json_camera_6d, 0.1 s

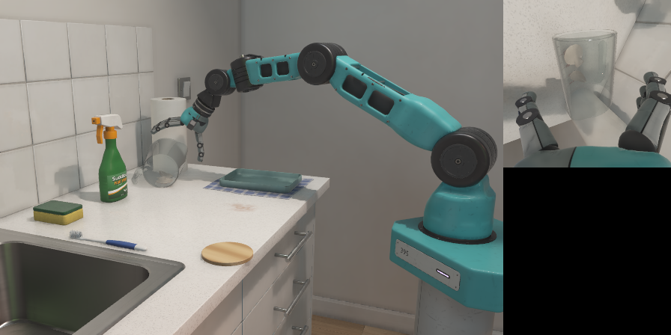R -216 -65 1443, -58 75 32, -81 -54 -21, 106, tips 0 -78 113, 19 76 114, 0 76 114, -19 77 114. Camera 395, 0 -97 -24
{"arm": {"position": [-0.216, -0.065, 1.443], "rotation": [-0.012, 0.382, -0.924, -0.812, -0.544, -0.214], "gripper": 0.106, "thumb": [0.000, -0.078, 0.113], "index": [0.019, 0.076, 0.114], "middle": [0.000, 0.076, 0.114], "ring": [-0.019, 0.077, 0.114]}}

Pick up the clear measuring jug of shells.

{"arm": {"position": [-0.222, -0.057, 1.444], "rotation": [-0.014, 0.382, -0.924, -0.811, -0.545, -0.213], "gripper": 0.106, "thumb": [0.000, -0.077, 0.113], "index": [0.019, 0.076, 0.115], "middle": [0.000, 0.075, 0.115], "ring": [-0.019, 0.076, 0.115]}}
